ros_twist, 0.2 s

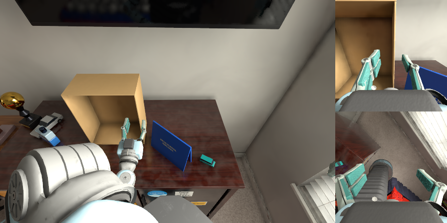R 553 -212 266, 0 0 -100, 0 -100 0, 120. L 283 448 213, 71 70 4, 70 -71 0, 56. Camera 78 57 711, 50 49 -71, 70 -71 0

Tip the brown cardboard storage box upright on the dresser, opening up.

right_twist: {linear: {x: 0.000, y: 0.000, z: 0.000}, angular: {x: 0.00, y: 0.00, z: 0.00}}
right_gripper: {position: 0.120}
left_twist: {linear: {x: 0.072, y: 0.041, z: -0.005}, angular: {x: 0.00, y: 0.00, z: 0.04}}
left_gripper: {position: 0.053}
